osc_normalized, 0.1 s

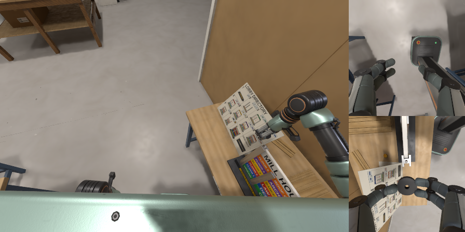R 407 -411 369, 0 0 -100, -31 95 0, 30, tips 0 -26 129, 12 22 130, -12 21 130. L 152 251 241, 0 3 -100, -4 -100 -3, 49, tips 0 34 146, 12 -32 146, -12 -32 146. Base. Camera 122 0 942, 55 1 -83, 2 -100 0

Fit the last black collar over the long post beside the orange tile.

[-0.013, -0.012, -0.044, 0.000, 0.000, 0.000, 0.75, 0.000, 0.000, 0.000, 0.000, 0.000, 0.000, 0.000, 0.000, 0.000, 0.000, 0.000, 0.000, 0.000, 0.000, 0.000, 0.21, 0.000, 0.000, 0.000, 0.000, 0.000, 0.000, 0.000, 0.000, 0.000, 0.000, 0.000, 0.000]
